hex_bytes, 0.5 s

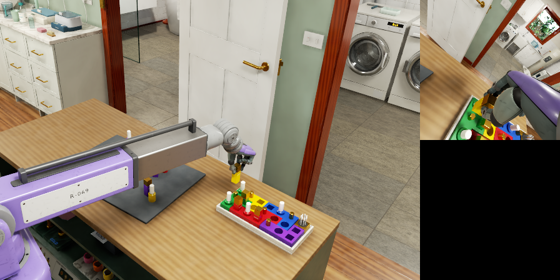R 137 828 1181, -1 100 0, 66 1 75, 17, tips 15 30 122, 24 62 123, 7 63 123, -8 29 64, -17 31 56. Base. Camera 982, 3 52 86, 100 -5 0

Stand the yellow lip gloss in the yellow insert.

3D89717FA7ED7FB7B1F9B800800800800800800800800800800800800800800800800800800
